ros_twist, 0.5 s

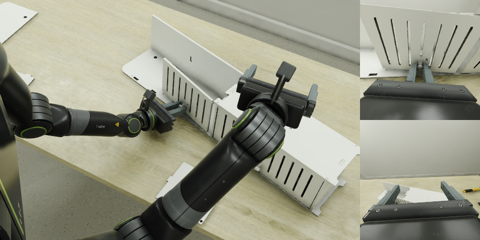R 649 90 485, 62 72 -29, 76 -65 0, 110. L 579 451 40, 89 37 -28, 38 -92 -1, 16. Camera 242 -442 1096, 23 61 -76, 95 -30 5

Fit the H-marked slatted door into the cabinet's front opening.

right_twist: {linear: {x: 0.000, y: 0.000, z: 0.000}, angular: {x: 0.00, y: 0.00, z: 0.00}}
right_gripper: {position: 0.110}
left_twist: {linear: {x: 0.033, y: -0.003, z: -0.008}, angular: {x: 0.01, y: 0.00, z: -0.20}}
left_gripper: {position: 0.000}
